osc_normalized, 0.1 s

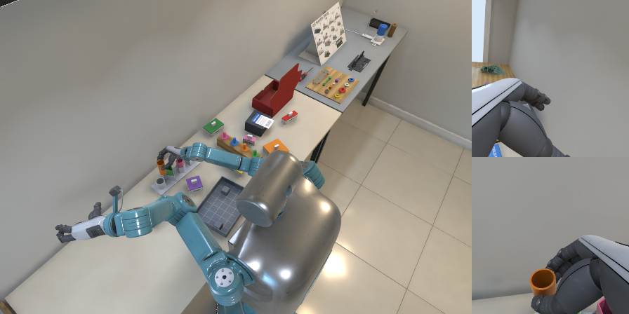R 667 -56 180, 30 64 -70, 91 -41 2, 30, tips 15 24 124, 21 69 125, 5 68 125. L 478 379 544, 84 -14 -53, -17 -99 0, 96, tips 15 12 123, 21 -106 124, 4 -106 125. Base. Camera -112 453 1381, 35 -50 -79, -79 -61 3

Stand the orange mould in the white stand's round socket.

[0.012, 0.041, -0.083, -0.003, 0.002, 0.037, 0.70, 0.000, 0.000, 0.000, 0.000, 0.000, 0.000, 0.000, 0.000, 0.000, 0.000, 0.000, 0.000, 0.000, 0.000, 0.000, -1.00, 0.000, 0.000, 0.000, 0.000, 0.000, 0.000, 0.000, 0.000, 0.000, 0.000, 0.000, 0.000]
